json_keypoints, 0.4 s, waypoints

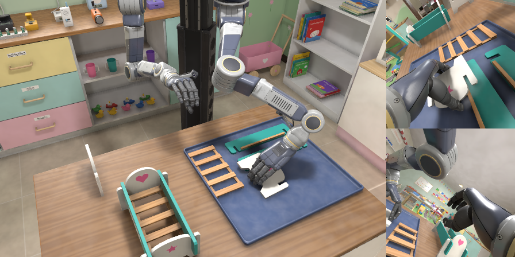R 437 198 994, 65 58 -49, 30 40 87, 34, tips 15 22 124, 21 71 125, 4 71 125, -12 72 121, -27 74 110. L 450 466 802, -10 -14 -99, -79 61 -1, 96, tips 15 13 122, 21 -104 125, 4 -106 125, -13 -106 121, -28 -105 101. Base. Camera 1225 517 1609, -71 -29 -64, -37 93 -1
{"right": {"points": [359.1, 128.9, 1052.4, 429.4, 187.6, 970.3, 445.6, 209.0, 1017.3], "thumb": [15.1, 22.0, 123.9], "index": [21.4, 70.9, 125.3], "middle": [4.1, 71.4, 125.0], "ring": [-12.4, 71.9, 121.4], "little": [-27.2, 74.1, 109.5]}, "left": {"points": [461.1, 482.5, 920.2, 403.8, 501.3, 801.4, 495.3, 430.0, 802.6], "thumb": [15.2, 13.2, 122.5], "index": [20.6, -103.6, 124.9], "middle": [3.9, -105.9, 124.8], "ring": [-12.8, -106.1, 121.2], "little": [-28.0, -105.1, 101.5]}, "base": [0.0, 0.0, 0.000]}

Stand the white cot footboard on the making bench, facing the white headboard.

{"right": {"points": [359.8, 127.5, 1051.7, 429.6, 187.7, 970.3, 445.5, 208.6, 1017.2], "thumb": [15.1, 21.8, 123.9], "ring": [-12.2, 72.0, 121.2], "little": [-27.2, 74.3, 109.5]}, "left": {"points": [461.3, 483.5, 920.5, 408.0, 498.8, 801.7, 491.4, 433.8, 802.9], "thumb": [15.1, 6.3, 124.3], "index": [20.7, -99.9, 125.5], "middle": [3.9, -101.8, 125.2], "ring": [-12.8, -99.1, 121.5], "little": [-28.0, -98.5, 105.5]}, "base": [-0.5, 0.1, 0.000]}
